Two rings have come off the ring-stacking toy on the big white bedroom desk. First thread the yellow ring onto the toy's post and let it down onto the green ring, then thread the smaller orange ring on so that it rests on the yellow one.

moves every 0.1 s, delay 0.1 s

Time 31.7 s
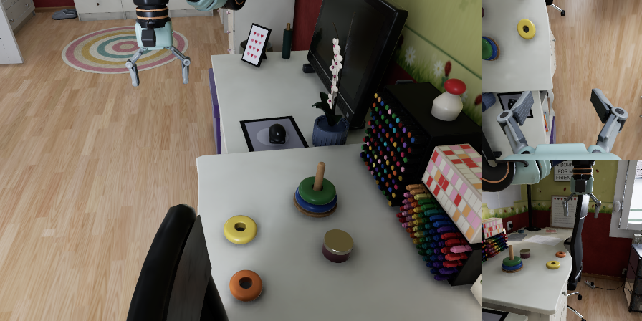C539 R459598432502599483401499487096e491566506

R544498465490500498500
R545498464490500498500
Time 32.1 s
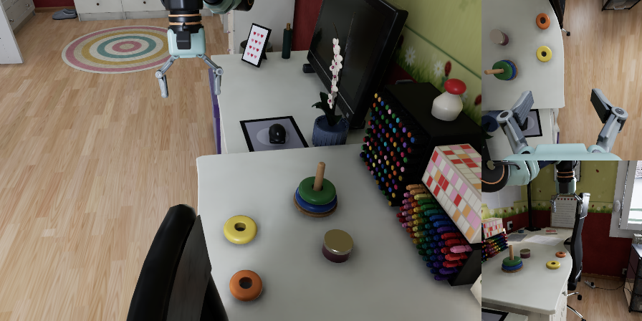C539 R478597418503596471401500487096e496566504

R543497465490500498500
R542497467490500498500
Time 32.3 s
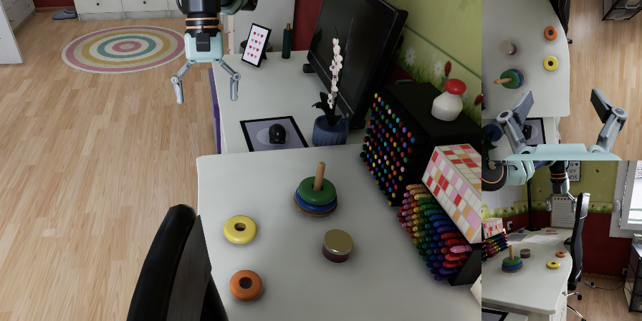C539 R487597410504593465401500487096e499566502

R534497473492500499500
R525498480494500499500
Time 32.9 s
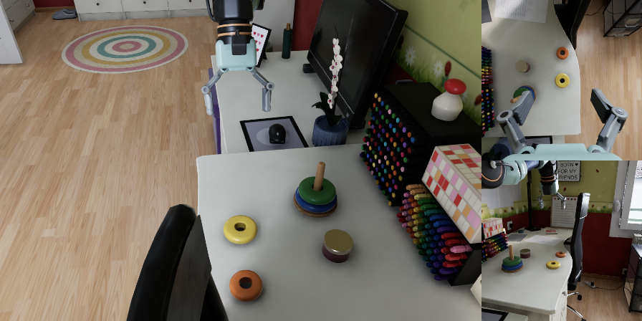C539 R499596401505590457401500487096e503565499

hold
R499501500
R500505500e500505501
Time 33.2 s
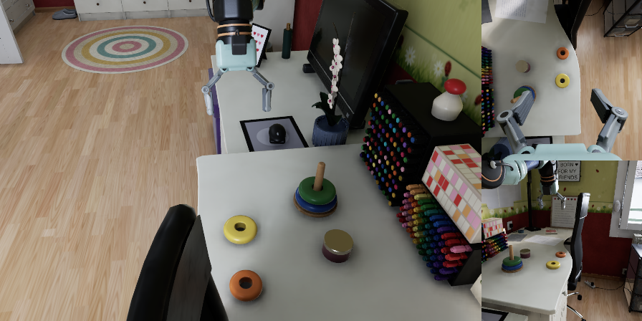C539 R498596401506590457401500487096e503565499

R500509500e500510501
R500514501e500515501
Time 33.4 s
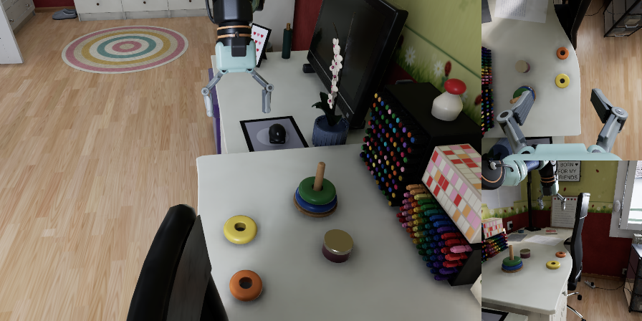C539 R499598401506590457401500487096e503567499

R500518500e500519501
R500522500e500522501
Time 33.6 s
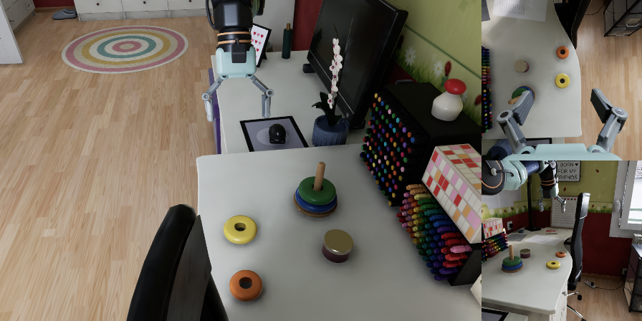C539 R498602401506590457401500487096e503570500

R500526500e500523501
R500527500e500523502
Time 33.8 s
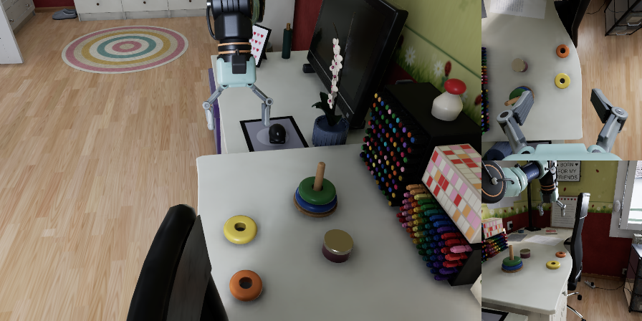C539 R498607401506590457401500487096e503575500

R500524500e500523502
R500523500e500523501
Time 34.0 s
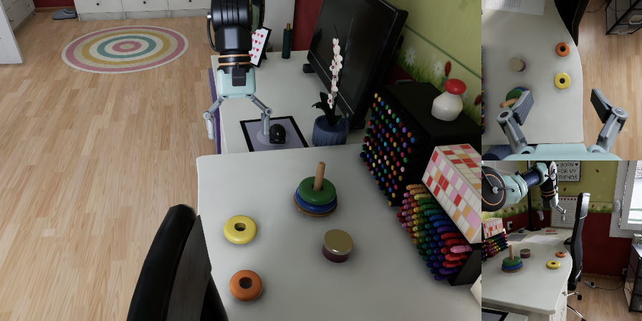C539 R499613401506590457401500487096e503580500

R500522500e500523501
R500523500e500522501
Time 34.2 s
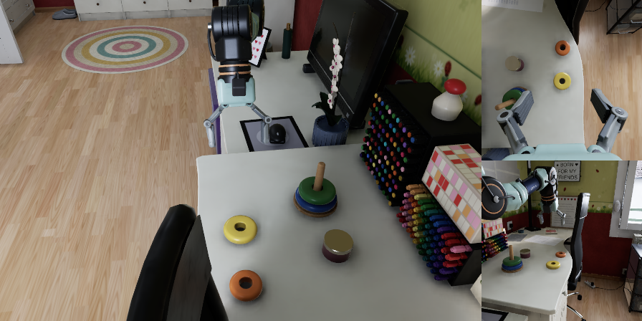C539 R498617401506590457401500487096e503585500

R500521500e500522501
R500522500e500522501
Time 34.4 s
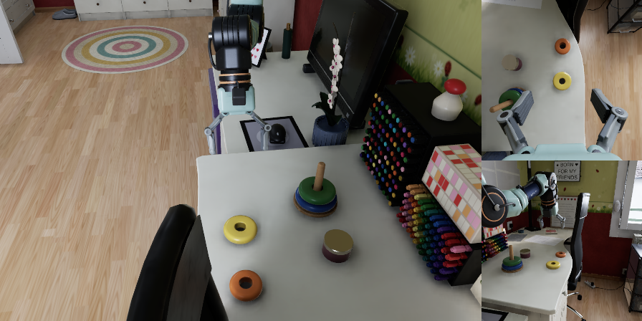C539 R499622401506590457401500487096e503589500

R500520500e500522501
R500521500e500522501
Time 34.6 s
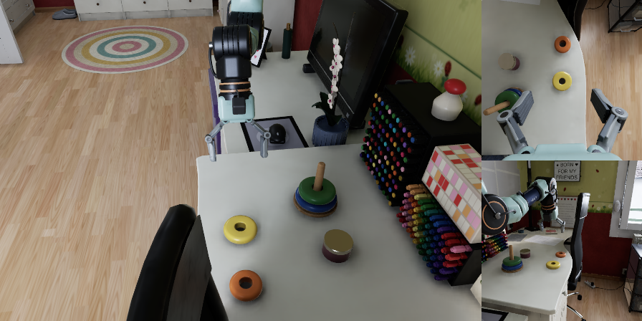C539 R499626401506590457401500487096e503594500

R500523500e500523501
R500522500e500522501
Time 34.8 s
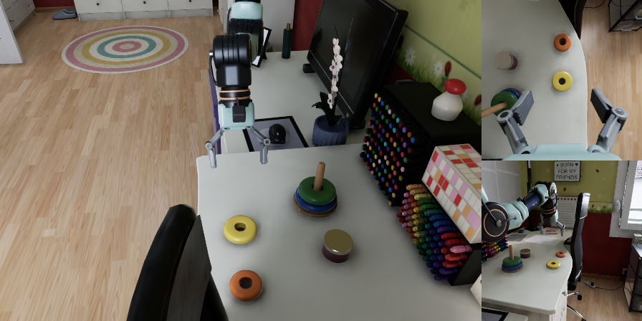C539 R498631401506590457401500487096e503599500

R500520500e500521500
R500521499e500522500
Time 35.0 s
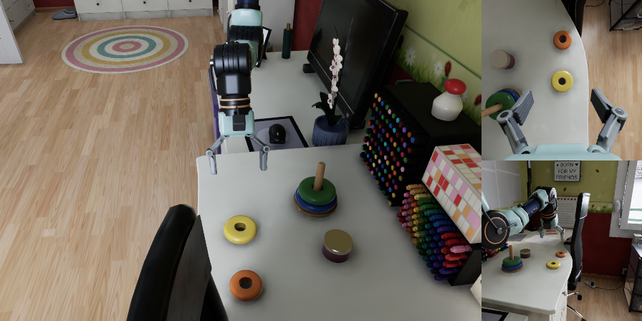C539 R499635401506590457401500487096e503603500

R500522500e500523501
R500523500e500523501
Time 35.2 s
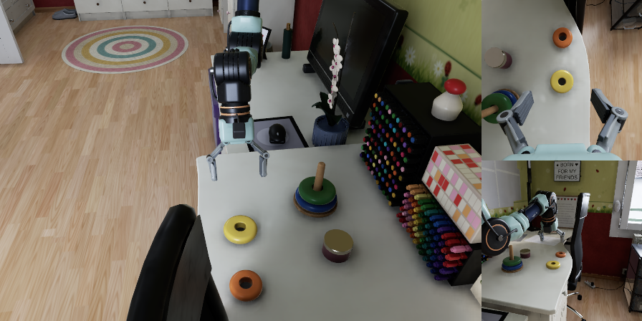C539 R499640401506590457401500487096e503607500

R500522500e500522501
R500521500e500521501
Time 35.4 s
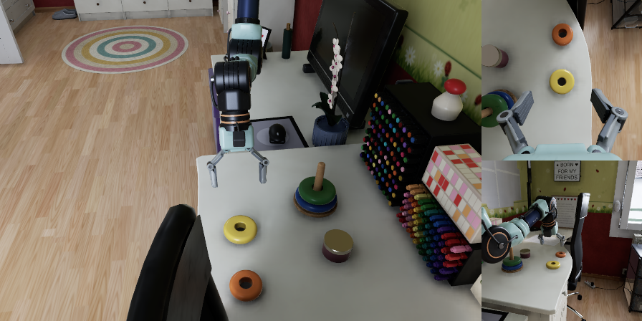C539 R498645401506590457401500487096e503612500

R500522500e500522501
R500522500e500523501
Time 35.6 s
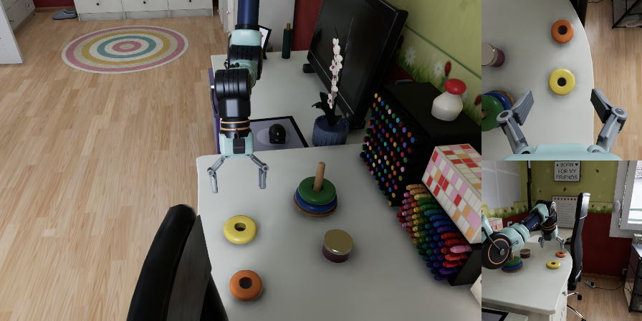C539 R499649401506590457401500487096e503617500

R500521500e500522500
R500520500e500522501
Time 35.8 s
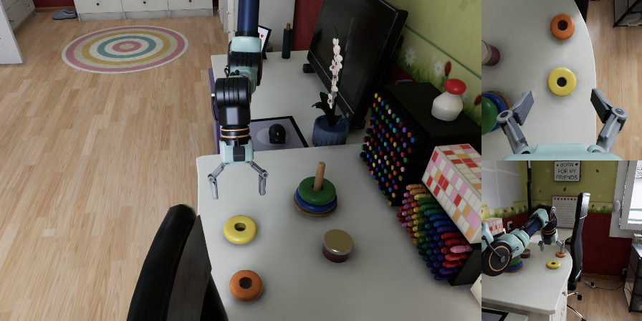C539 R498654401506590457401500487096e503621500

R500522500e500522501
R500520500e500521500
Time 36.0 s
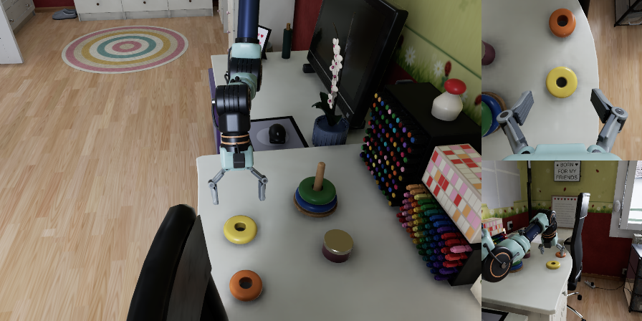C539 R498658401506590457401500487096e503626500

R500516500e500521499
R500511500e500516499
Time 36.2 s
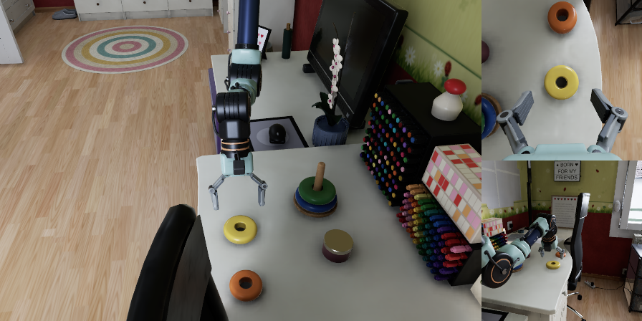C539 R499662401506590457401500487096e503630500

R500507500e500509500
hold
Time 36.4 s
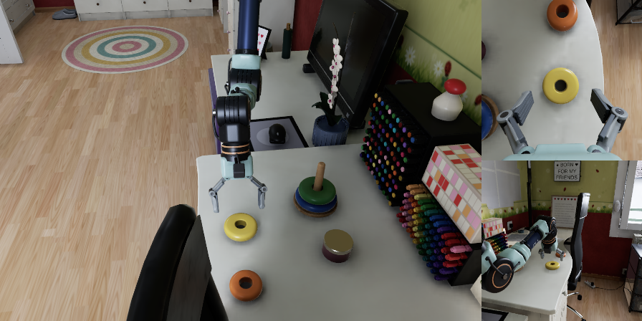C539 R498663401506590457401500487096e503632499

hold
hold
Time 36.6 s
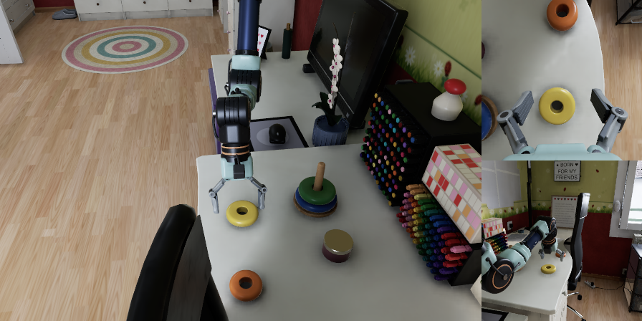C539 R499663401506590457401500487096e503632499

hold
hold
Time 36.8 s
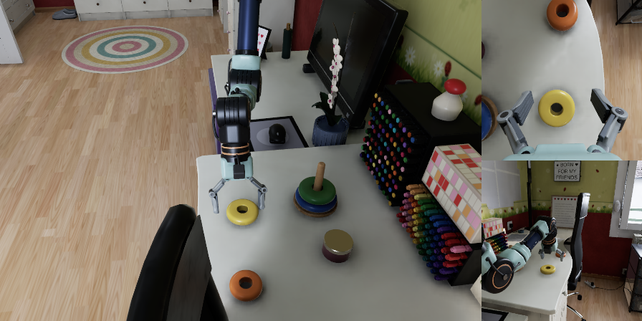C539 R499663401506590457401500487096e503632499

R502502513
R503504525
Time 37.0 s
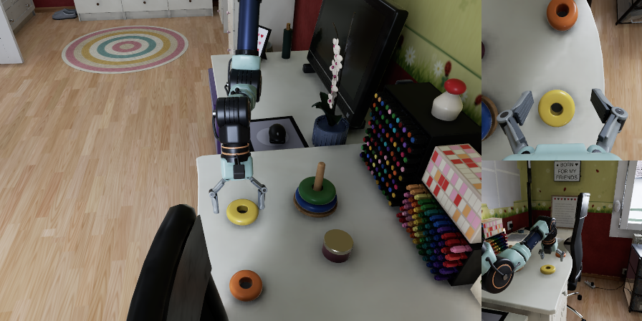C539 R499663403506590457401500487096e503633501

R504509531
R504514524
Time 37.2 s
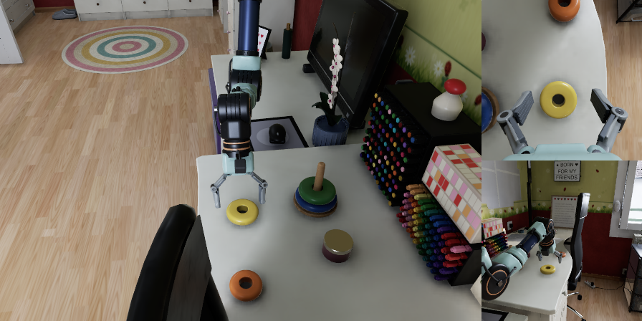C539 R499665410505590457401500487096e503636507

R503518509
R502520497
